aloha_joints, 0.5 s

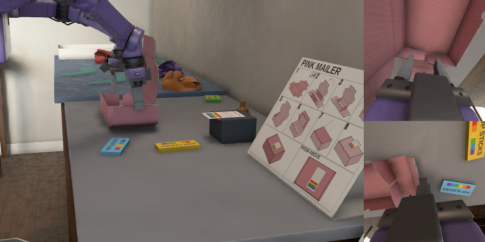R joints 116 48 42 105 -66 -66 69, 508 -258 95, 11 0 -99, -3 -100 0, 0. L joints 89 30 76 91 -66 -89 -4, 517 97 82, 1 0 -100, -100 3 -1, 54. Torso joints 755. Base. Camera 228 -1653 401, 28 93 -24, 96 -29 1
[1.545, 0.521, 1.322, 1.581, -1.150, -1.553, -0.074, 0.57, 2.031, 0.845, 0.741, 1.837, -1.157, -1.147, 1.205, 0.00, 0.755, 0.000, 0.000, 0.000]

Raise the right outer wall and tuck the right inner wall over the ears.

[1.524, 0.510, 1.320, 1.550, -1.151, -1.544, -0.097, 0.59, 2.077, 0.812, 0.766, 2.135, -1.836, -0.931, 1.851, 0.63, 0.754, 0.000, 0.000, 0.000]
